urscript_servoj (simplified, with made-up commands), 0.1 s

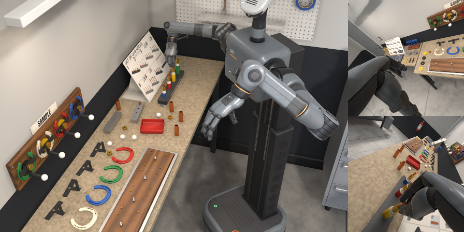R joints -37 56 44 68 101 -94 -103, 143 -688 1014, 0 0 -100, 65 76 0, 5, tips 17 34 124, 24 56 125, 6 56 125, -13 40 66. L joints 14 84 27 123 86 -97 34, 472 380 1431, 0 0 -100, -100 0 0, 96, tips 17 13 122, 29 -106 123, 6 -107 125, -18 -107 121. Torso joints 857. Base. Camera 1051 1258 2318, -33 -71 -63, -90 44 -3
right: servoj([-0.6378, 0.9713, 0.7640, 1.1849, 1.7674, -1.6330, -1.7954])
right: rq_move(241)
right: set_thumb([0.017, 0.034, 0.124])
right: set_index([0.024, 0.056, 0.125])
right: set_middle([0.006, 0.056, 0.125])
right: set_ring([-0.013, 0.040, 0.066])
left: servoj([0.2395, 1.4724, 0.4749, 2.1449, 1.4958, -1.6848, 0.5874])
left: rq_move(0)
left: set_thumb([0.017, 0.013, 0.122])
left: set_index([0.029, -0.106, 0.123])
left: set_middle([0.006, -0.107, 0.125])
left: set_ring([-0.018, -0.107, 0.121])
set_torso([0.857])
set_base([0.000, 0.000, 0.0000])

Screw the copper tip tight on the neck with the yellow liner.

right: servoj([-0.5049, 1.0849, 0.6104, 1.0420, 1.7141, -1.8247, -2.1437])
right: rq_move(255)
right: set_thumb([0.017, 0.038, 0.123])
right: set_index([0.024, 0.053, 0.124])
right: set_middle([0.006, 0.054, 0.124])
left: servoj([0.2402, 1.4735, 0.4736, 2.1444, 1.4959, -1.6846, 0.5874])
set_base([0.000, 0.000, 0.0001])
